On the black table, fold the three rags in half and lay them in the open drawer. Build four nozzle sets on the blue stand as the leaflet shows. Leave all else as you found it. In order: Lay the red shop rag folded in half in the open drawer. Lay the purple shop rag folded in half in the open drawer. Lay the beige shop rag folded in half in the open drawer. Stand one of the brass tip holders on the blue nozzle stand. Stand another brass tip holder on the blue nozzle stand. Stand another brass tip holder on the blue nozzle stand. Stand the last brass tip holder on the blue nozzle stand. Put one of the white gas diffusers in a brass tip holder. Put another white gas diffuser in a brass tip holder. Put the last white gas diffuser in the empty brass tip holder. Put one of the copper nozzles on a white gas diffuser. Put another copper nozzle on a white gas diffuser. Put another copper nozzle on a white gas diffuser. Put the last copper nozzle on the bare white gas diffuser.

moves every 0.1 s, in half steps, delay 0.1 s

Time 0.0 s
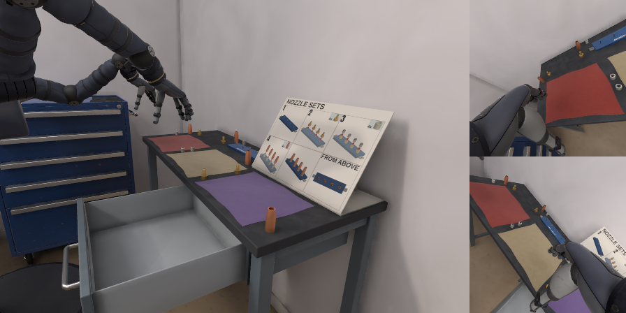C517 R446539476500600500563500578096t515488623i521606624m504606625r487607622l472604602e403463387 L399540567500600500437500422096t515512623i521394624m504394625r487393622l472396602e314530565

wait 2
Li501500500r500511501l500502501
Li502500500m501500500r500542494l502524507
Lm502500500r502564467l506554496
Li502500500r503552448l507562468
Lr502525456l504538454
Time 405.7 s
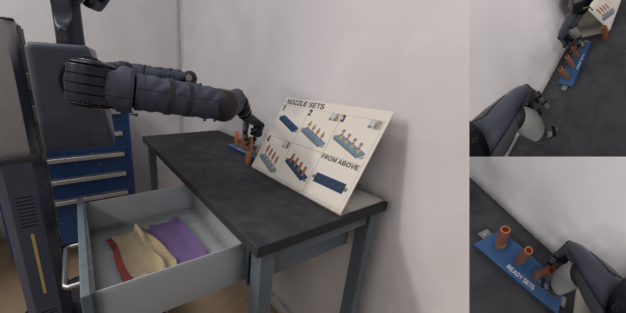C517 R520572539500600500579500562008t515529624i515561626m507545563r489543556l478542551e492522443 L470556589500600500400500508021t515478624i515428626m507457574r490459566l478461559e367502585

Rt500514496
R500504500 L500500500
hold
hold
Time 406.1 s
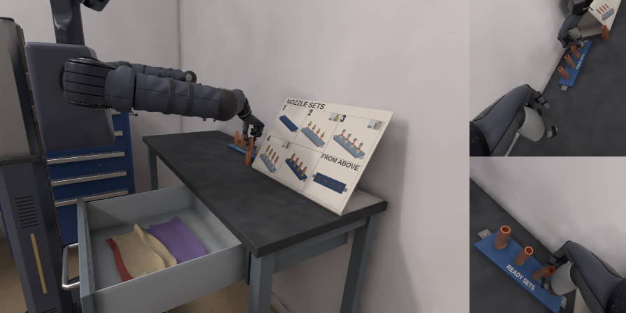C517 R520572539500600500579500562008t515529624i515561626m507545563r489543556l478542551e492522443 L470556589500600500400500508021t515478624i515428626m507457574r490459566l478461559e367502585

R499502498t501510498i502490497
R499500498t500503499i500497499
Rt500499500i500501500
Rt500498500i499502500
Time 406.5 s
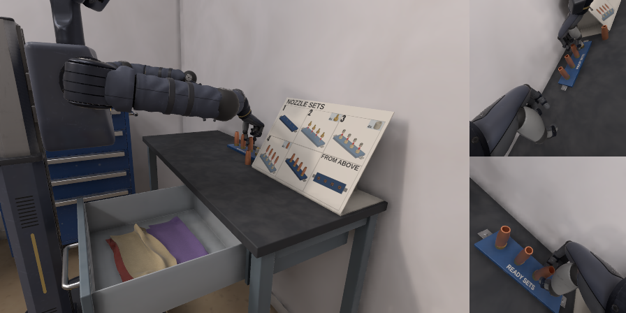C517 R520572539500600500579500562011t515528624i515562626m507545563r489543556l478542551e492522443 L470556589500600500400500508021t515478624i515428626m507457574r490459566l478461559e367502585

Rt500497500i500503500
Rt500496500i499505500m500500501
Rt500492500i500510499m500500502r500498504l500499501
Rt500496500i500508499m500499507r500499504l501498505
Ri500504499m499499504r501498507l500498504
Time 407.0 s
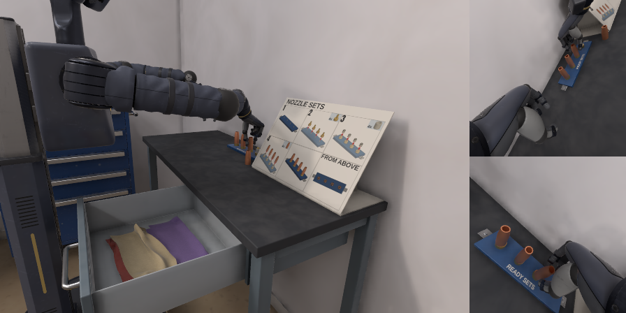C517 R520572539500600500579500562020t515522624i515570626m507545564r490542558l478541551e492522443 L470556589500600500400500508021t515478624i515428626m507457574r490459566l478461559e367502585

Rm499500506l501499506
R500496500m499500506r500499505
R500484500m500500502r500500502l501499504
R500472500m500500502r500500502l500500502
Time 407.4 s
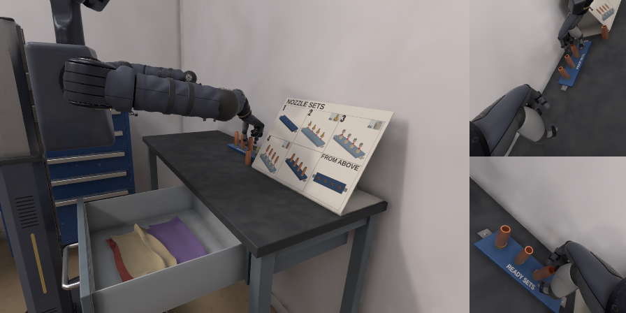C517 R520572539500600500579500562021t514522624i515572625m506544572r490540565l479540558e492521443 L470556589500600500400500508021t515478624i515428626m507457574r490459566l478461559e367502585

R500460500m500500502l500500501
R499456498499500498500m500500502
R495462489497502495500m500500502
R489478474494506493500
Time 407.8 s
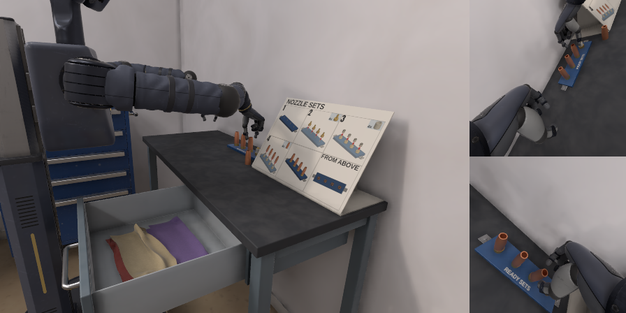C517 R520564539501600500579499562021t514522624i515572625m506544573r490540566l479539559e493517442 L470556589500600500400500508021t515478624i515428626m507457574r490459566l478461559e367502585

R482488447491508490500
R476492424490508486500
R477500413490508484500e522490443
R484508413488510485500e517490448
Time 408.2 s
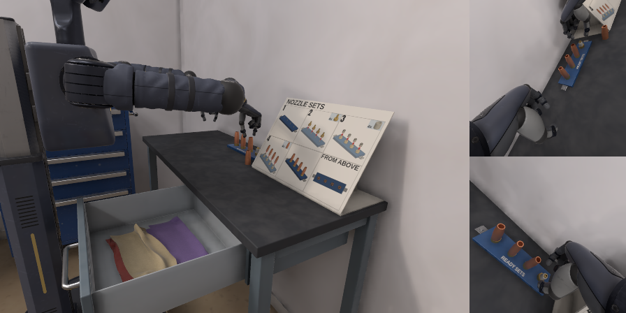C517 R516561524511599493582495557021t515522624i515572625m506543574r490540566l479539559e497516432 L470556589500600500400500508021t515478624i515428626m507457574r490459566l478461559e367502585

R491514418488510485500e514494451
R495520425488510485500
R501528440489510488500
R504534460492508492500
